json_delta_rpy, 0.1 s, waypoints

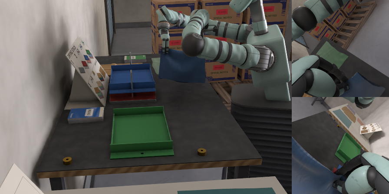R 556 53 1019, 0 3 -100, -20 98 3, 0, tips 12 39 102, 18 48 105, 3 48 103. L 387 17 1018, 0 7 -100, -19 98 7, 0, tips 14 -38 102, 19 -49 105, 4 -46 104. Base. Camera 193 1610 1444, 27 -88 -39, -96 -28 -3

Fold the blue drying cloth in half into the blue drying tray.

{"right": {"position": {"x": 0.1, "y": -16.5, "z": 3.7}, "rotation": {"roll": 2.4, "pitch": 0.8, "yaw": -9.2}, "thumb": {"thumb_x": 4.8, "thumb_y": 22.7, "thumb_z": -13.1}, "index": {"index_x": -1.9, "index_y": -19.4, "index_z": -9.8}, "middle": {"middle_x": 0.6, "middle_y": -5.3, "middle_z": -2.4}}, "left": {"position": {"x": -4.7, "y": 10.4, "z": 3.6}, "rotation": {"roll": 4.2, "pitch": 1.1, "yaw": -8.8}, "thumb": {"thumb_x": 2.8, "thumb_y": -23.8, "thumb_z": -13.8}, "index": {"index_x": -3.0, "index_y": 21.5, "index_z": -10.5}, "middle": {"middle_x": -0.1, "middle_y": 7.0, "middle_z": -4.0}}, "base": {"forward": -0.7, "left": -0.5, "turn_left": 0.0}}
